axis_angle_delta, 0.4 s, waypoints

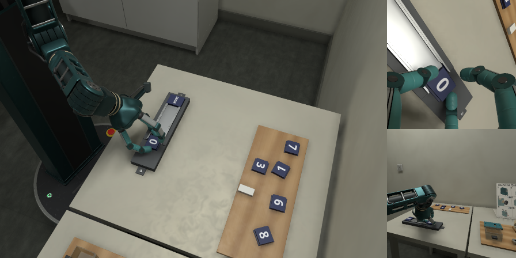R 377 10 791, 64 16 -75, 56 -77 31, 39, tips 0 -30 152, 20 12 151, -26 15 152. Camera 773 -390 1606, -32 49 -81, 83 55 0

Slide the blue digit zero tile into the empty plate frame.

position: -0.2 0.5 0.1; rotation: 0.50 -0.31 0.81 0.1; gripper: 2.4; thumb: 0.0 0.3 -0.1; index: 0.0 0.0 0.0; middle: 0.5 -0.3 -0.1
